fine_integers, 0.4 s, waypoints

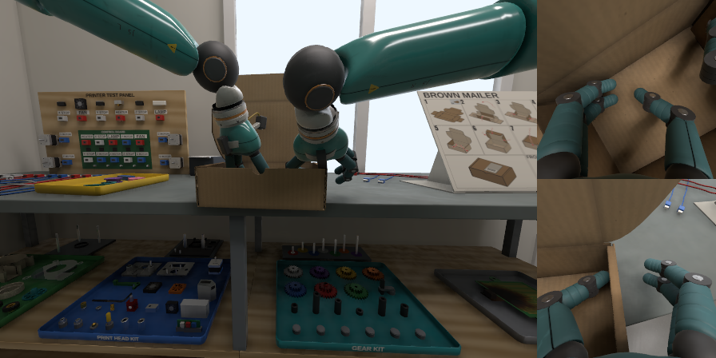R 620 -100 842, 77 -25 -59, -21 -97 14, 44, tips 0 -30 133, 12 32 142, -12 31 144. L 621 49 821, 44 -21 -88, -62 -77 -13, 23, tips 0 19 144, 12 -22 146, -12 -19 145. Base. Head 2 8. Camera 178 3 898, 99 3 -14, 3 -100 0
62042,-10005,84238,26160,-1796,12846,4413,0,-3015,13328,1151,3156,14249,-1151,3061,14360,62099,4948,82107,28155,-10380,7677,2266,0,1921,14359,1151,-2188,14609,-1152,-1923,14473,0,0,0,347,1395

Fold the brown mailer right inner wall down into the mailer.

62021,-9920,82692,26019,-2434,13144,4315,0,-2886,12879,1152,3187,14283,-1152,3089,14350,61981,5370,80600,28304,-10375,7399,2811,0,2276,14489,1151,-2212,14611,-1151,-2254,14670,0,-3,-1,335,1392
